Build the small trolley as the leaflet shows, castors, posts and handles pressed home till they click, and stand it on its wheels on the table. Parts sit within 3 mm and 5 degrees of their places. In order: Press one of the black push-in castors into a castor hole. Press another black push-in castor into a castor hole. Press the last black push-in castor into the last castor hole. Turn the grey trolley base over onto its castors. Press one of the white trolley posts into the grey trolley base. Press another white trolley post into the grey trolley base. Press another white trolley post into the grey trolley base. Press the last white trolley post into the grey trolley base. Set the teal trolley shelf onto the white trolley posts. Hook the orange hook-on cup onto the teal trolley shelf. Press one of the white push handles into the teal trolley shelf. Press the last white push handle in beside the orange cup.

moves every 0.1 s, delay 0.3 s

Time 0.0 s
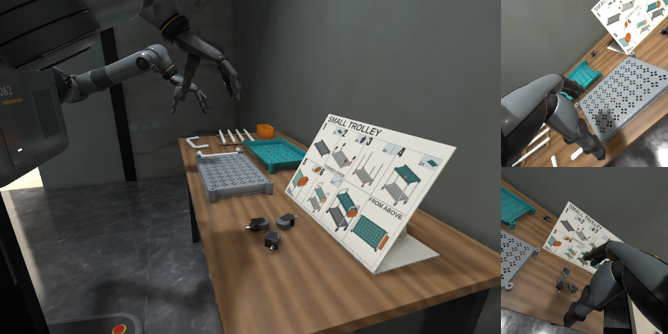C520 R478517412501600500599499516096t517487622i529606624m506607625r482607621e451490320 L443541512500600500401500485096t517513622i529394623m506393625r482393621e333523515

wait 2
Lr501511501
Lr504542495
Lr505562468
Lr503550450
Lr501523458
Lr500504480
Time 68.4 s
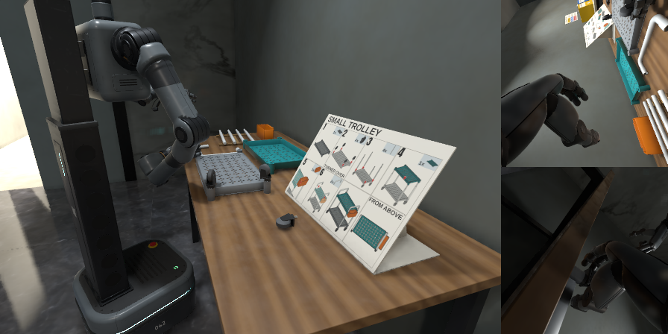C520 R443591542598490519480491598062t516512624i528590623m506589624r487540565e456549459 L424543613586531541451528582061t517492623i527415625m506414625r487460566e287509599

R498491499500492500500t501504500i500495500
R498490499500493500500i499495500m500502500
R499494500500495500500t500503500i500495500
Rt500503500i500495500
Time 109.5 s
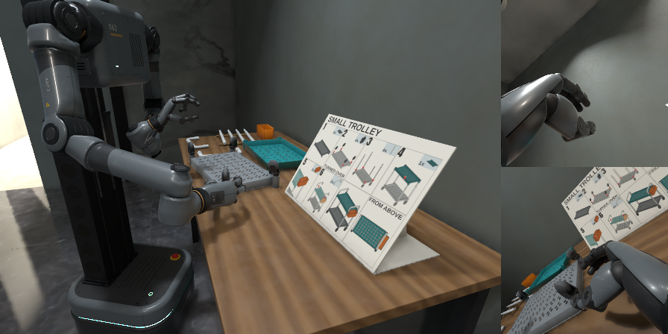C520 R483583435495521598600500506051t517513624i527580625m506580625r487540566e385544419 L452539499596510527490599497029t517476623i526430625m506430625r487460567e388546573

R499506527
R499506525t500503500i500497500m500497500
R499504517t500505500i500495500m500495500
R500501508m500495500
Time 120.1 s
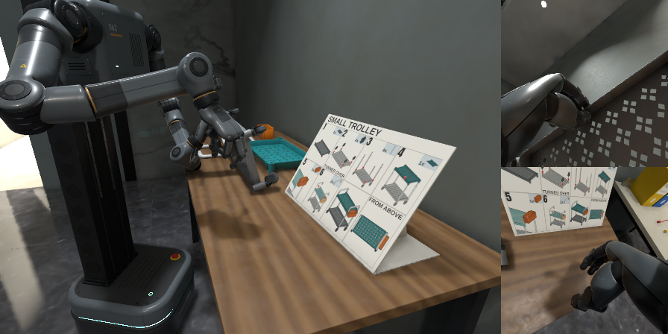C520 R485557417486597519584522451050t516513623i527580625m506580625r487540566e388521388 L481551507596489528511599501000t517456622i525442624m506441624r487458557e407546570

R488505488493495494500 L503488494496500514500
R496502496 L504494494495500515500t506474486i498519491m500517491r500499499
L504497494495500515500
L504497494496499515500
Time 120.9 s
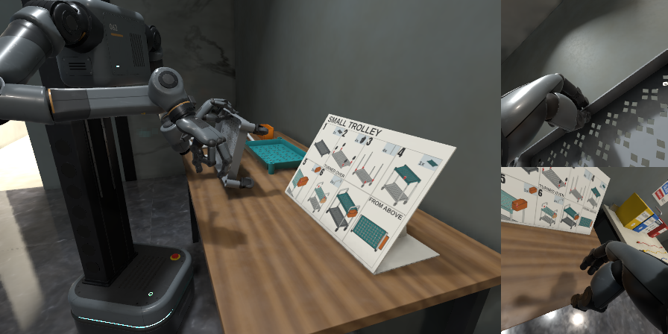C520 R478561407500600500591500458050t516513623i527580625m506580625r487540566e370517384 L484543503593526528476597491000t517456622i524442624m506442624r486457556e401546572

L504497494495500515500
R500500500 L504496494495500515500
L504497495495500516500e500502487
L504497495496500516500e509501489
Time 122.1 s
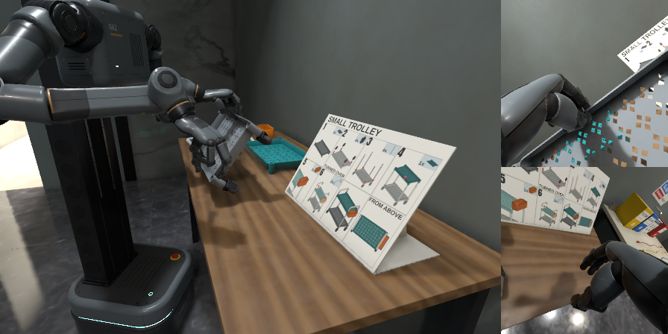C520 R478561407500600500591500458050t516513623i527580625m506580625r487540566e370517384 L489543495555582516422557475000t517458623i524443624m506443624r486457556e403548557

L505498495496500516500
L505498495496500515500
L503498497497500509500
hold
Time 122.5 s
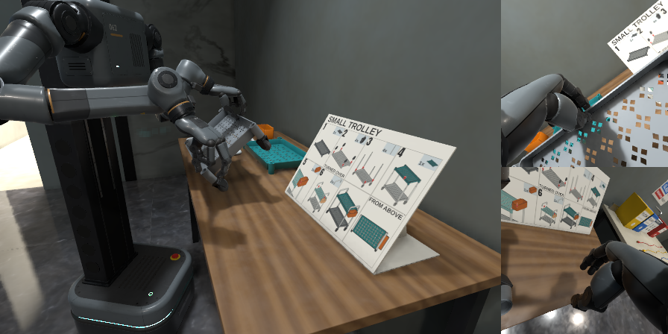C520 R478561407500600500591500458050t516513623i527580625m506580625r487540566e370517384 L491543493531595509410532471000t517458623i524443624m506443624r486457556e409547550

L499498500499500501500
L499498500
L499502500500500501500
L498518500500502502500
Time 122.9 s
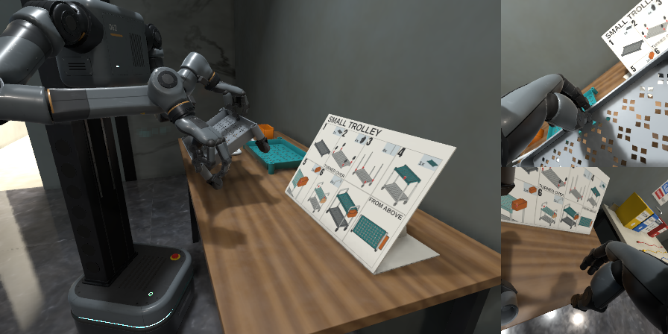C520 R478561407500600500591500458050t516513623i527580625m506580625r487540566e370517384 L492543491521598507407522470000t517458623i524443624m506442624r486457556e410546544

L496533499500504502500
L497533500500503501500e496503521
L501525501e508500521
L507518503e514498518
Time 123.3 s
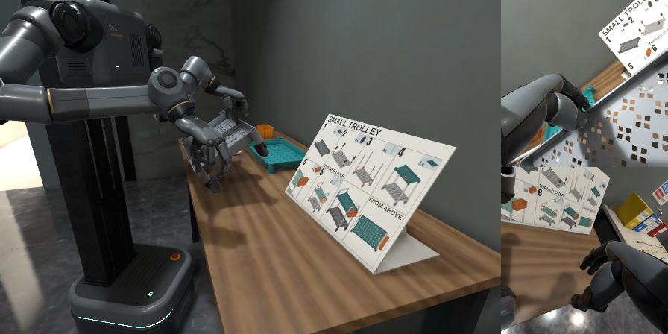C520 R478561407500600500591500458050t516513623i527580625m506580625r487540566e370517384 L491549491520598506406521472000t517458623i524443624m506443624r486457556e409547545

L511515504e516496516
L513514504e518495515
L513515504e516495514
L512516504e511497510
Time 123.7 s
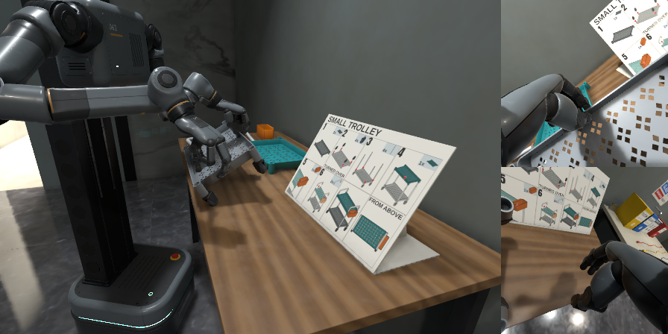C520 R478561407500600500591500458050t516513623i527580625m506580625r487540566e370517384 L493559492520598506406521474000t517458623i524443624m506443623r486457556e410547553

L511516504
L510516504
L509516503
L508516503500501500500
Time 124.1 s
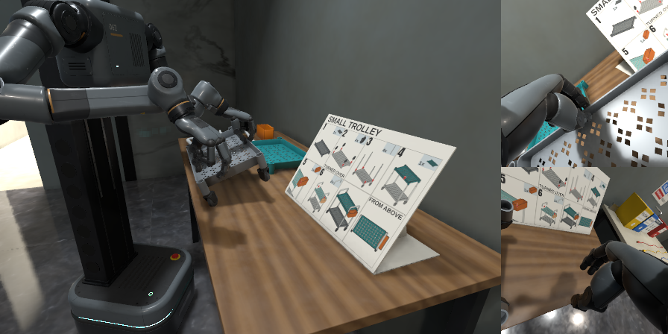C520 R478561407500600500591500458050t516513623i527580625m506580625r487540566e370517384 L499566494520598506406520474000t517457622i524443624m506443623r486457556e417545559

L507515503
L505514502
L504512501
L504512501
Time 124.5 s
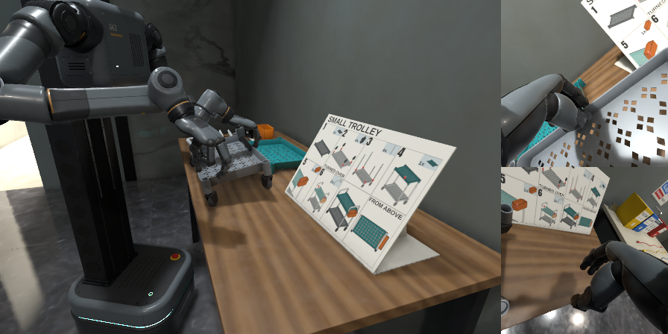C520 R478561407500600500591500458050t516513623i527580625m506580625r487540566e370517384 L502572495519598506406520474000t517456622i524442624m506442624r486457556e418545560

L504512502t506471484i499519492
L503512502
L503511501
L502507500
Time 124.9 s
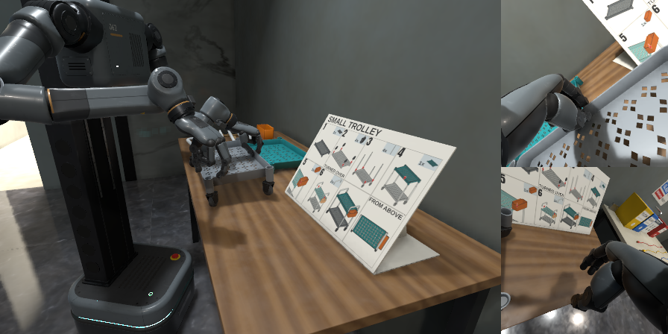C520 R478561407500600500591500458050t516513623i527580625m506580625r487540566e370517384 L505579496519598506405520474000t517456622i525442625m506442624r486457556e418545560

hold
hold
hold
Lt503485493i499510496m500507496
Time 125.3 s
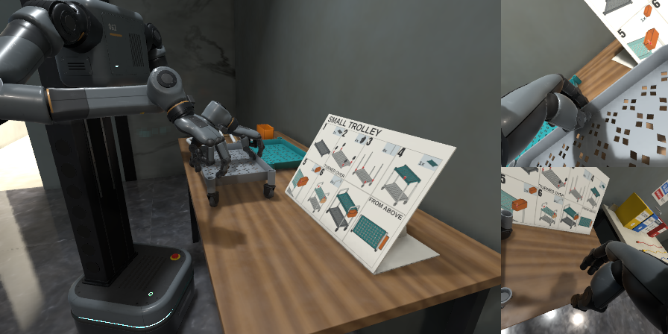C520 R477561407500600500591500458050t516513623i527580625m506580625r487540566e370517384 L506582496520598506406521474000t517455621i525441625m506442624r486457556e418545560

Lt500499500i500500501m500501500
Lt500501500i500499500m500499500
Lt500502500i500499500m500499500
Lt500502500i500498499m500498500
Lt500502500i500498500m500497500
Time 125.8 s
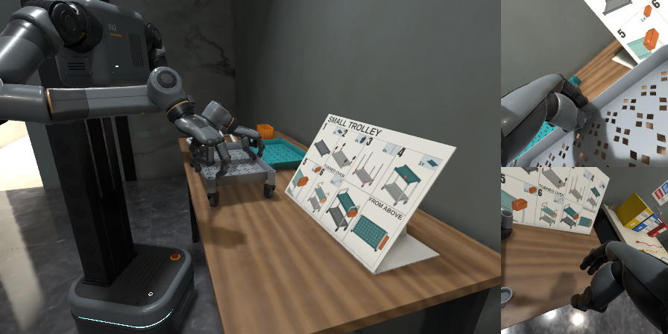C520 R477561407500600500591500458050t516513623i527580625m506580625r487540566e370517384 L506582496520598506406521474000t517456622i525440625m506441624r486457556e418545560

L500501501t500513501i501493500m500492500r500502504
Lt500518501r500503506
Lt500520501i500496499m500497500r500502507
Lt499518502r500501506
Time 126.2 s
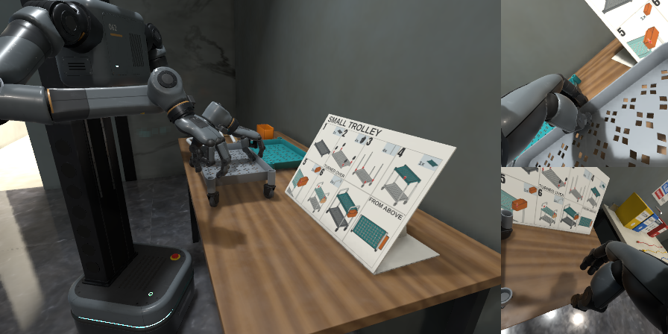C520 R477561407500600500591500458050t516513623i527580625m506580625r487540566e370517384 L506583496520598506406520474003t517458622i525438625m506439624r486457556e418545560

L499495500t499517502i500499500m500499500r500500504
L498482500t499515502
L499471501t499507501i500498500m500498500r500500501e504498502
L499466503t500495500i500499500r500500501e505498503
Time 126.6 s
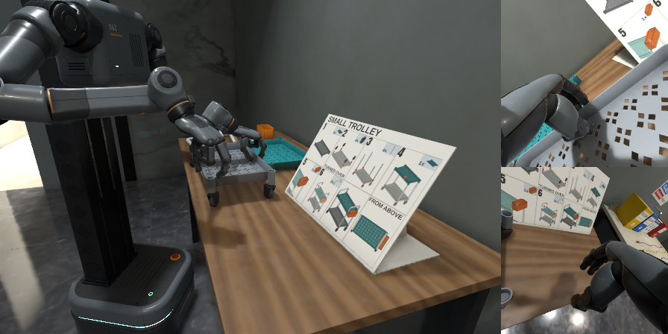C520 R478561407500600500591500458050t516513623i527580625m506580625r487540566e370517384 L507582496520598506406521474022t518471621i525433624m506433624r487460564e418545560

L500471516499500501500t500493500i500498500m500498500e501499510
L503482536498500503500t500494500e494499523
L504490549497500505500t500499500i500497500m500497500e489498531
L505492553496501505500e487496533
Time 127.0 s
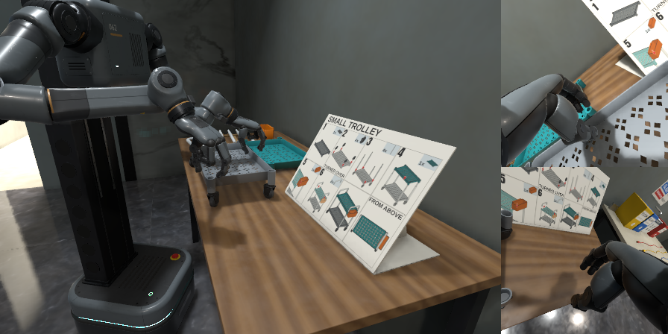C520 R478561407500600500591500458050t516513623i527580625m506580625r487540566e370517384 L506574496519598506405520474037t517484624i525431625m506431624r487460566e419544561

L505493554497501505500i500498500m500498500e486494533
L504494553497501505500t500501500e487493531
L504495553497500505500i500499500m500499500e486492529
L504496553497500505500e486491527
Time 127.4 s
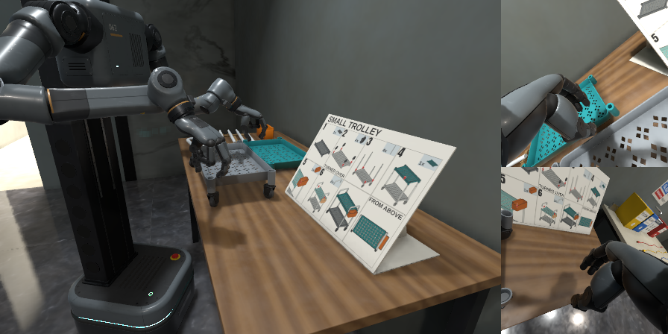C520 R478561407500600500591500458050t516513623i527580625m506580625r487540566e370517384 L507566512514599502404514474033t517478623i526429625m506429624r487460567e415543573

L503498554497500505500e486490526
L501499553497501504500
L501500553497501504500
L500502554497500504500
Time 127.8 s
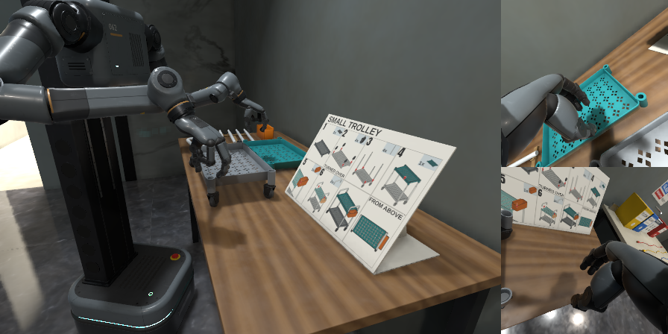C520 R478561407500600500591500458050t516513623i527580625m506580625r487540566e370517384 L509564538506600496403505475035t517479623i526427625m506427624r487460567e409540585

L499505553498500504500
L499506553498500504500
L498507553498500504500
L497509553498500503500
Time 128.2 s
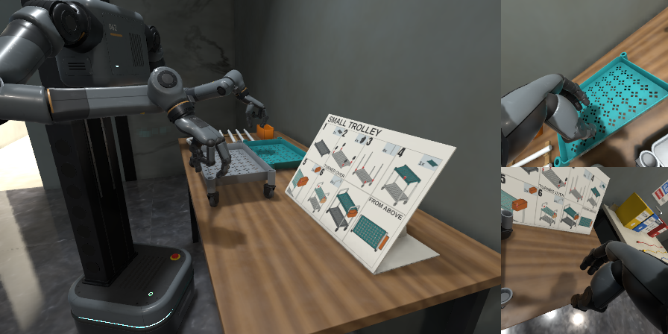C520 R478561407500600500591500458050t516513623i527580625m506580625r487540566e370517384 L509564561499600491403497477036t517479623i526427625m506427624r487460567e403535595

L497510552498500503500
L497510552498501503500
L496510553498501503500
L496510552498500503500
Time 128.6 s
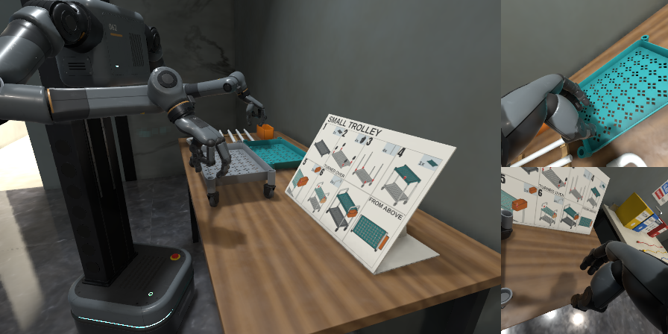C520 R478561407500600500591500458050t516513623i527580625m506580625r487540566e370517384 L508567584493599487403491477036t517479623i526427625m506427624r487460567e398530602

L497510552498500503500
L497510552499500503500
L497510551499500503500
L496510552498500503500
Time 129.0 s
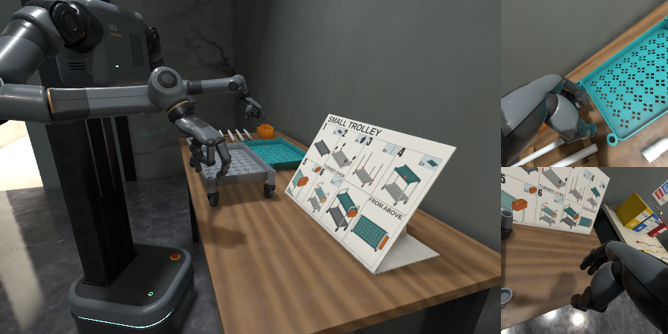C520 R478561407500600500591500458050t516513623i527580625m506580625r487540566e370517384 L506572606488598483403485479036t517479623i526427625m506427624r487460567e397525607

L496510552498500503500
L496510552498500503500
L497508540499500503500
L498504519
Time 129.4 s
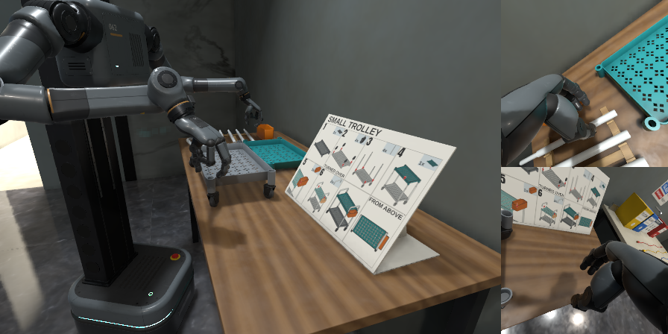C520 R478561407500600500591500458050t516513623i527580625m506580625r487540566e370517384 L505577629484597480404480480036t517479623i526427625m506427624r487460567e402521611

hold
hold
hold
L500500500
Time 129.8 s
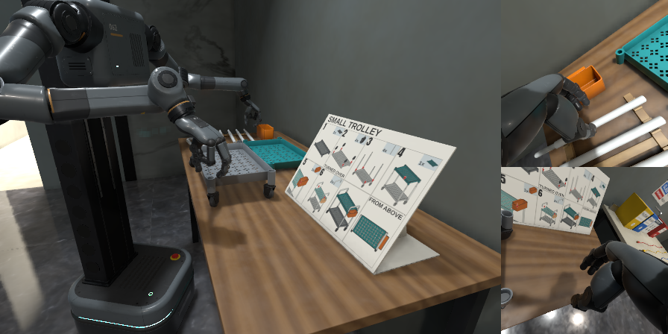C520 R478561407500600500591500458050t516513623i527580625m506580625r487540566e370517384 L504580645480595478405476481036t517479623i526427625m506427624r487460567e410517612

L500509493
L498524480
L496532474
L497532477
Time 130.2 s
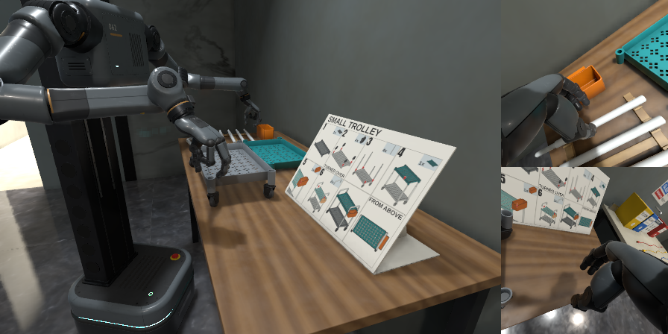C520 R477561407500600500591500458050t516513623i527580625m506580625r487540566e370517384 L504580645480596478405476481036t517479623i526427625m506427624r487460567e410517612

L498527486
L499521494
L500514499t500495500i500505500m500505500
L500508500
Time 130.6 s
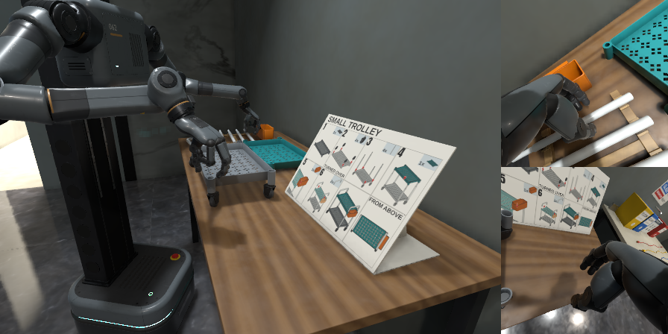C520 R477561407500600500591500458050t516513623i527580625m506580625r487540566e370517384 L503591636480596478405476481036t517479623i526427625m506427624r487460567e407522608

L500503500t500495500i500505500m500505500
Lt500496500i500505500m500505500
Lt500496500i500505500m500505500
Li499505500m500505500
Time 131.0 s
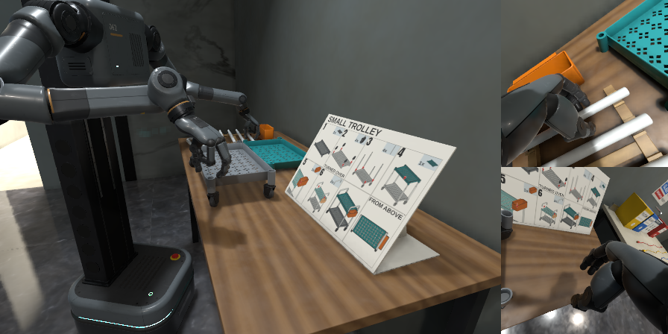C520 R478561407500600500591500458050t516513623i527580625m506580625r487540566e370517384 L503598634480596478405476481029t517476623i526431625m506431625r487460567e409524606

Lt500496500i499505500m500505500
Lt500496500i499506500m500505500
Lt500496500i499506500m500505500
Lt500501500i500501500m500503500
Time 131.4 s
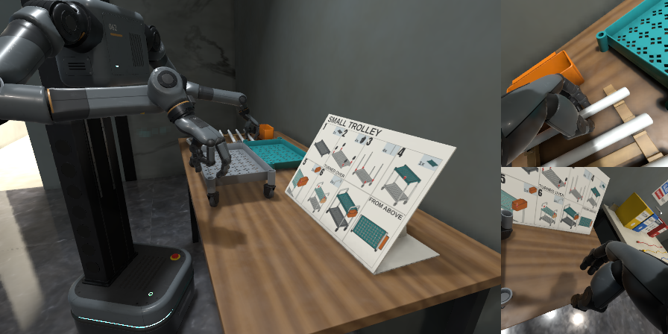C520 R478561407500600500591500458050t516513623i527580625m506580625r487540566e370517384 L503598634480596478405476481019t517472624i525436625m506436625r487460567e409524606

Lt501487496i499507497m500506497r500500499
Lt503473489i499514494m500511493r500500497
Lt505463483i499518492m500516491
Lt505465484m500515492r500500497
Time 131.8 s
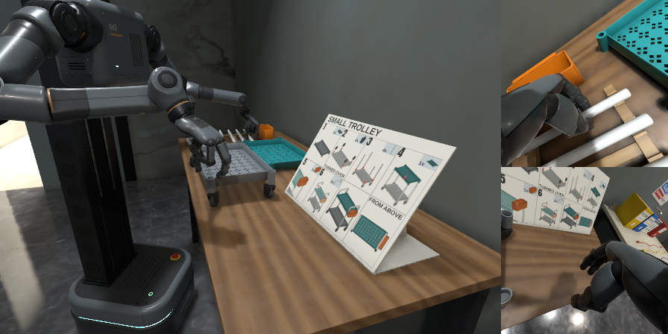C520 R478561407500600500591500458050t516513623i527580625m506580625r487540566e370517384 L503598634480596478405476481013t517470624i525440626m506441625r487460567e409524606

L500496500i499518492r500500497
L500489500r500500497
L500480500r500500497
L500473500
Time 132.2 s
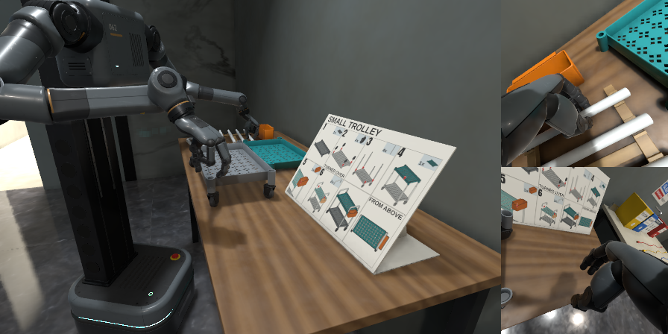C520 R478561407500600500591500458050t516513623i527580625m506580625r487540566e370517384 L503598634480596478405476481008t516466623i525441624m506442624r487460563e409524606

L500469500r500499497
L501468499
L501475500
L501488500r500499499
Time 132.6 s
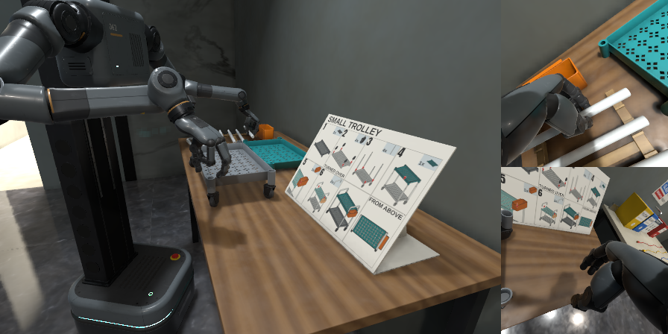C520 R478561407500600500591500458050t516513623i527580625m506580625r487540566e370517384 L503592634480596478405476481008t516467623i525442624m506442624r487460560e406523608

hold
L500500500
hold
L502497489502503497500
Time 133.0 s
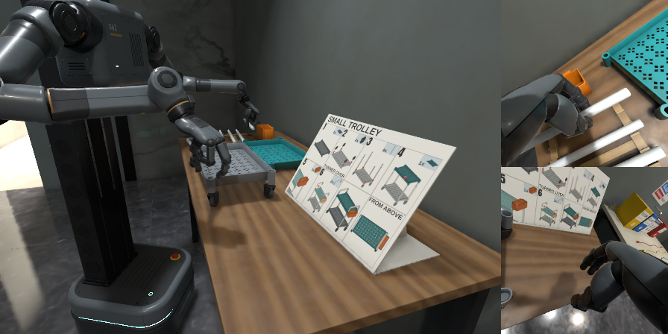C520 R478561407500600500591500458050t516513623i527580625m506580625r487540566e370517384 L503581634480596478405476481008t516467623i525442624m506442624r487458557e404520611

L506494471505508493500
L509492458507512490500
L510491453507513488500e482507496
L510491453507513488500
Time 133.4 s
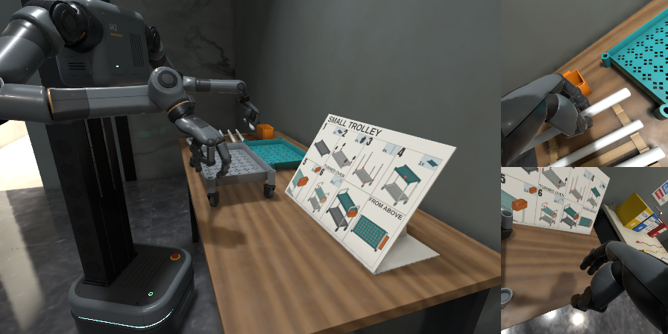C520 R478561407500600500591500458050t516513623i527580625m506580625r487540566e370517384 L503581633481596480404478482008t516467623i525442624m506442624r487458557e403521611

L510491454507513488500
L511492455507513488500
L510492454507513489500
L510492455508513489500t507466483r500499499
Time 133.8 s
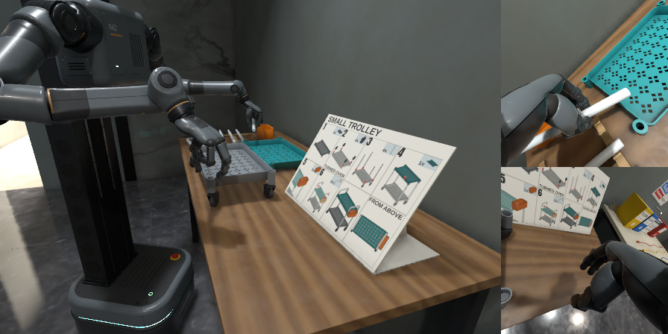C520 R478561407500600500591500458050t516513623i527580625m506580625r487540566e370517384 L508577614495600493400495498008t516467623i525442624m506442624r487458557e396524609

L510492455507513488500
L510492455507513488500
L509492455507513488500
L509493455507513488500
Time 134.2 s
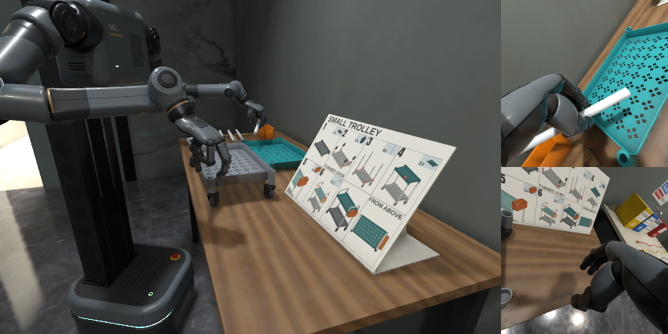C520 R478561407500600500591500458050t516513623i527580625m506580625r487540566e370517384 L513573595512599504402511518008t516466623i525442624m506442624r486458557e393528605

L509493455507512488500t505467485i498519492
L509492454508513488500
L508492455508513488500
L507493455507513489500
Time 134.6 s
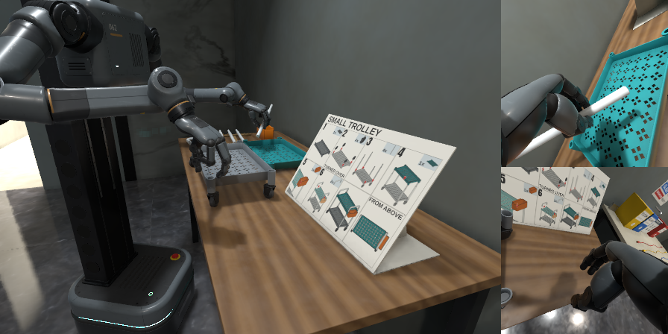C520 R478561407500600500591500458050t516513623i527580625m506580625r487540566e370517384 L517570575531594511411525538008t517466623i525441624m506442624r486457556e393532600

L505493454507513489500
L504493454507513488500
L502493454507513488500
L500493454507513488500
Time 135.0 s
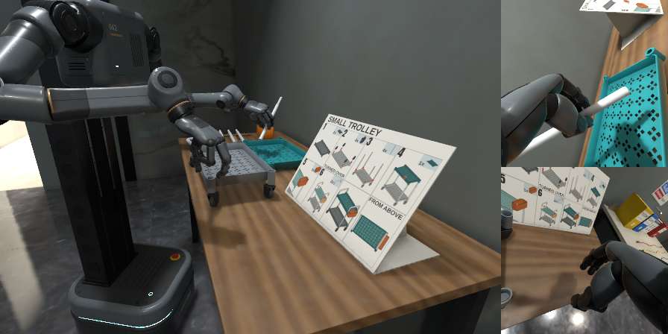C520 R478561407500600500591500458050t516513623i527580625m506580625r487540566e370517384 L522566556549586514425534558008t517466623i525441624m506442624r486457556e396537594

L500493453507513488500
L499494453507512489500
L497493452508513489500
L496493452508513488500
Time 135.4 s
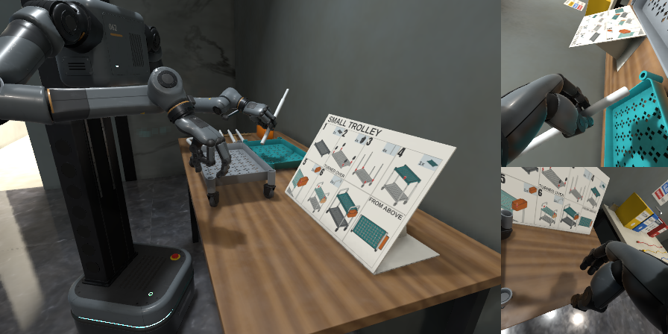C520 R478561407500600500591500458050t516513623i527580625m506580625r487540566e370517384 L523562535567574512445538574008t517466623i525441624m506442624r486457556e398540588

L496493452507513488500
L496493452507513488500
L496493452507513488500
L496494452507513489500
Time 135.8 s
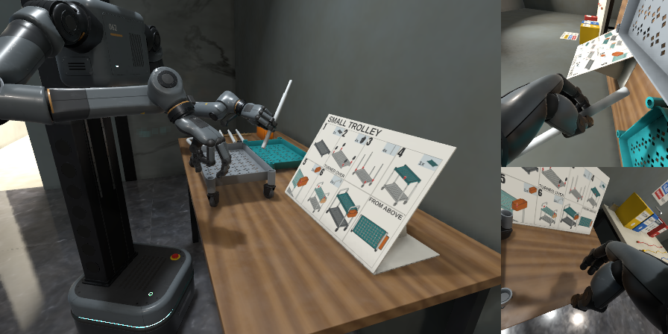C520 R478561407500600500591500458050t516513623i527580625m506580625r487540566e370517384 L523559515580560506466536587008t517466623i525441624m506442624r486457556e402543582

L496494452507513489500
L496493453507513489500
L496493453507513489500
L497493453508513488500
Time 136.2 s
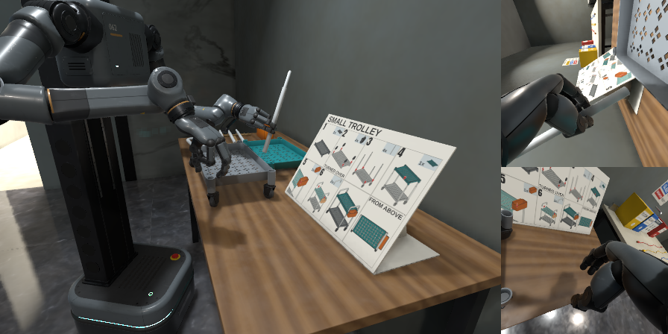C520 R478561407500600500591500458050t516513623i527580625m506580625r487540566e370517384 L521555493590544496490529595008t517466623i525441624m506442624r486457556e408544575

L497493453508513488500
L497493453507513489500
L497493453507514489500
L497500463506511491500
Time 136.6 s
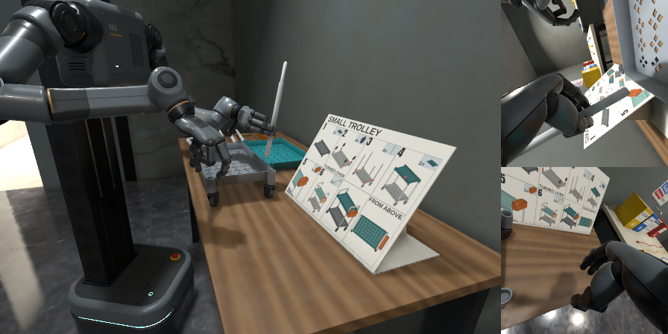C520 R478561407500600500591500458050t516513623i527580625m506580625r487540566e370517384 L520552472594529483512517598008t517466623i525441624m506442624r486457556e418544568

L498512480503506495500
L499516493501503499500
L499509499
L500502500500500500500
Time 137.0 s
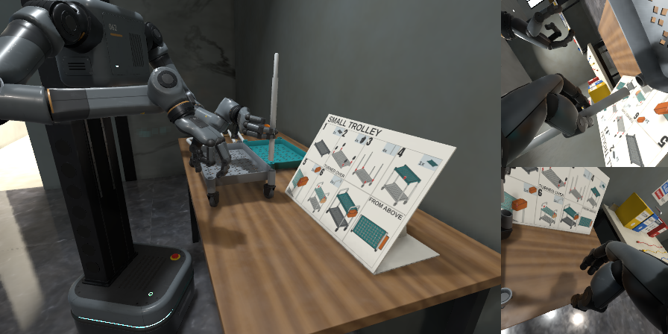C520 R478561407500600500591500458050t516513623i527580625m506580625r487540566e370517384 L519549452593516468531503595008t517466623i525441624m506442624r486457556e428540561

hold
hold
L501503501501500500500
L501507501501500499500
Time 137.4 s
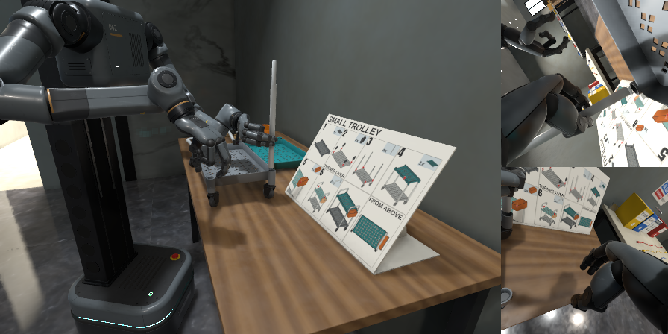C520 R478561407500600500591500458050t516513623i527580625m506580625r487540566e370517384 L519554450593515466534502594008t517466623i525441624m506442624r486457556e427541558

L501508501501500499500
L500507500
L500505500
L500505500
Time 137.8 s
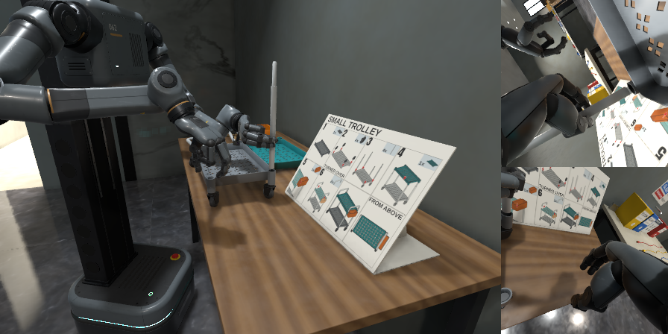C520 R478561407500600500591500458050t516513623i527580625m506580625r487540566e370517384 L519555450593515467534501594008t517466623i525441624m506442624r486457556e427542557

L500503500
hold
hold
L499505500
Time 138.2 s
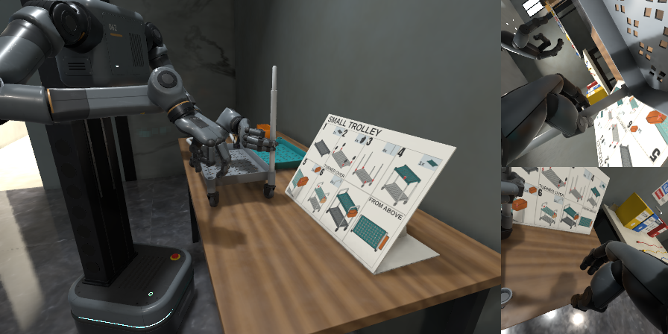C520 R478561407500600500591500458050t516513623i527580625m506580625r487540566e370517384 L519558450593515467534500594008t517466623i525441624m506442624r486457556e426542556

L499509500
L500511500
L500510501
L500509501
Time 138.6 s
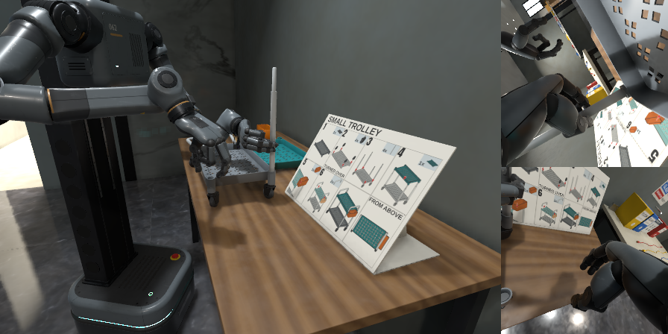C520 R478561407500600500591500458050t516513623i527580625m506580625r487540566e370517384 L519559450593515467534500594008t517466623i525441624m506442624r486457556e425542555

L500507500
L500509501
L500511502
L501513502
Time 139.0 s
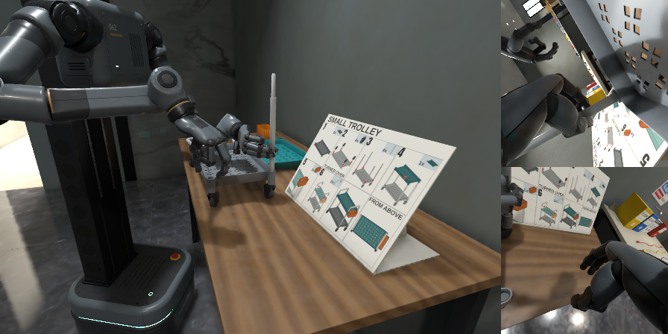C520 R478561407500600500591500458050t516513623i527580625m506580625r487540566e370517384 L519562450593515466534500594008t516466623i525441624m506442624r486457556e423543553

L501515502
Lt508467484i498520491m500514493
Lt507467484i499518492m500516492
hold
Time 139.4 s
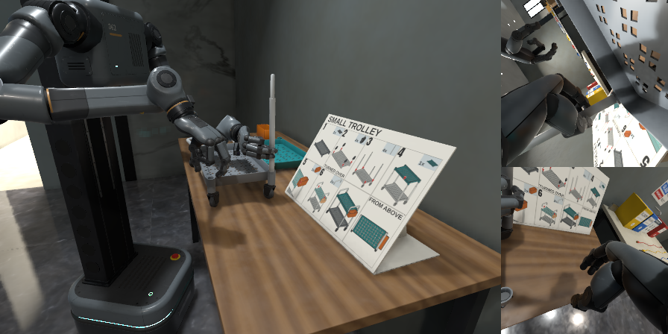C520 R477561407500600500591500458050t516513623i527580625m506580625r487540566e370517384 L519563450593513466534501594008t515466623i525441624m506442624r486457556e422544551

hold
L500509502
L500505502
L500502502
L500499502
L500496501
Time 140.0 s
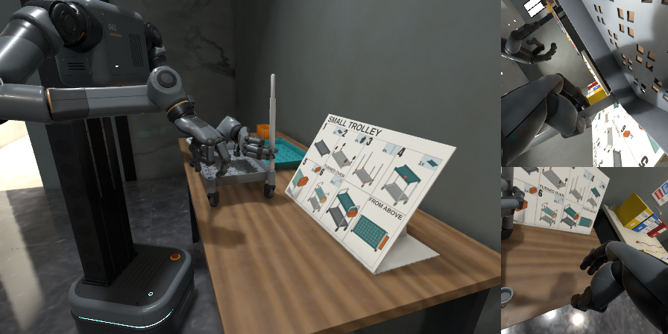C520 R477561407500600500591500458050t516513623i527580625m506580625r487540566e370517384 L519564450593513466534501594007t513466622i525441624m506442624r486457556e422544551

L500493501
hold
L499496500
hold
